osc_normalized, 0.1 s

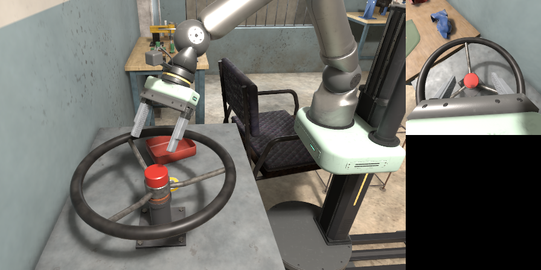R 631 355 266, 39 47 -79, 82 -57 7, 84. Base. Camera 566 852 589, -6 -84 -54, -100 8 0

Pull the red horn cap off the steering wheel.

[0.008, 0.019, -0.045, 0.014, 0.014, -0.013, -0.53, 0.000, 0.000, 0.000]
